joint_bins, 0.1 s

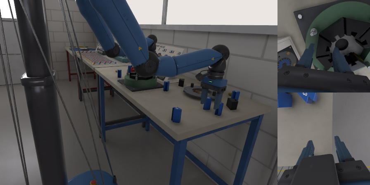R joints 3 25 78 0 -103 -18, 586 -245 91, 0 0 -100, 26 -97 0, 56. L joints 17 23 84 0 -107 59, 550 356 102, 0 0 -100, -97 25 0, 48. Torso joints 805. Base. Camera 14 -829 402, 34 88 -34, 94 -34 4

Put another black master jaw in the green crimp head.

128 128 128 128 127 128 153 128 128 129 128 128 128 131 128 128 128 128
